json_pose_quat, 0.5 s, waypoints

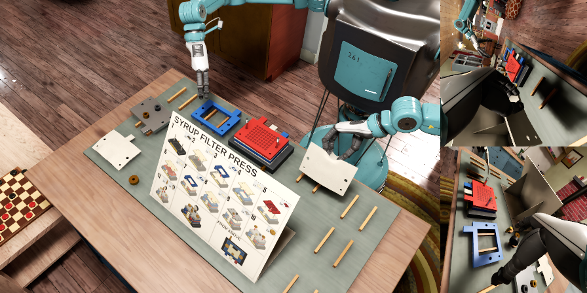R 557 -372 166, 1 0 -100, 70 72 0, 96, tips 15 -18 120, 21 112 121, 4 112 122. L 527 114 152, 45 -1 -89, 0 100 0, 17, tips 15 -31 124, 21 -62 125, 4 -63 125. Base. Camera 1196 301 1012, -44 -42 -79, -66 75 -3
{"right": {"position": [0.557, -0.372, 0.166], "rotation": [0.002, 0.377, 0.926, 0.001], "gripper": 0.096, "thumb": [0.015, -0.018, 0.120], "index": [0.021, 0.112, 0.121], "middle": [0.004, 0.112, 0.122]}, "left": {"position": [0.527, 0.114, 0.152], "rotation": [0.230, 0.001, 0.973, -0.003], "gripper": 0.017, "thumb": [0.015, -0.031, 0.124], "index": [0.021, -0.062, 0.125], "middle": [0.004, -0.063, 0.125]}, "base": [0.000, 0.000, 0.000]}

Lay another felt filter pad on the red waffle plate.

{"right": {"position": [0.557, -0.372, 0.165]}, "left": {"position": [0.541, -0.081, 0.159], "rotation": [0.370, -0.001, 0.929, -0.001], "gripper": 0.002, "thumb": [0.016, -0.042, 0.121], "index": [0.020, -0.055, 0.123], "middle": [0.004, -0.059, 0.124]}}
